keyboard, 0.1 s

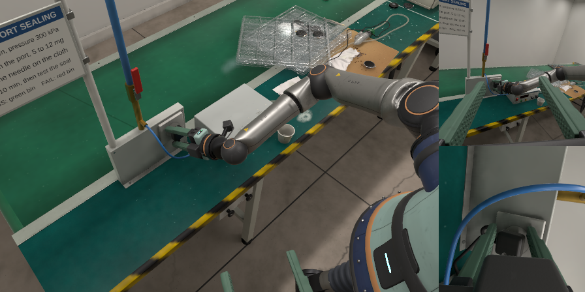R -129 784 659, -75 40 53, -31 -92 24, 45. L 56 465 159, -21 7 98, 94 -26 22, 80. Camera 901, 0 78 62, 100 -1 0

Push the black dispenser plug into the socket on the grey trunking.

R> d1 z15
